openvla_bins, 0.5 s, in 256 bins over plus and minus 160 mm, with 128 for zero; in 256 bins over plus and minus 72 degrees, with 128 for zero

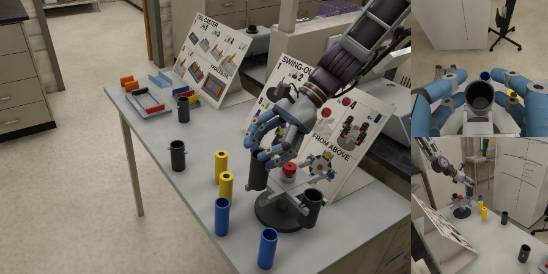R 118 33 715, -67 74 8, -49 -52 71, 30, tips 18 -23 147, 18 23 146, -18 27 147, -18 -27 147. Base. Camera 680, 0 -81 -58

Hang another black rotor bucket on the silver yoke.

129 130 127 128 128 128 66 128 127 128 128 130 128 128 126 127 128 129 127 128 128 128
